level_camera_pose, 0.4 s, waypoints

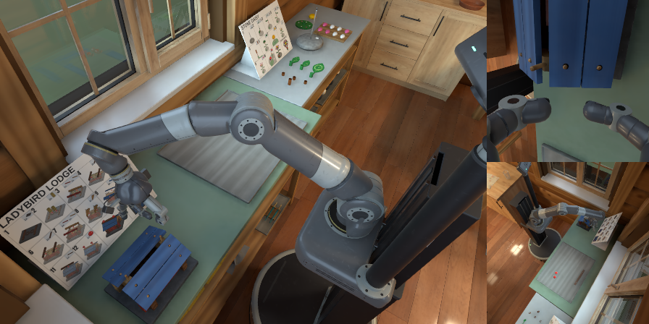R -234 854 500, 37 90 -22, -77 43 48, 33, tips 0 -30 157, 30 122 159, 0 26 159, -30 122 159. Base. Camera 1025, 3 75 66, 100 -4 0
R442714375537590478423543548033t500500500i500500500m500500500r500500500 B500500500

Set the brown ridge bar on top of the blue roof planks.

R456716411530594485421534551032t500501501i500503498m500500501r500502498
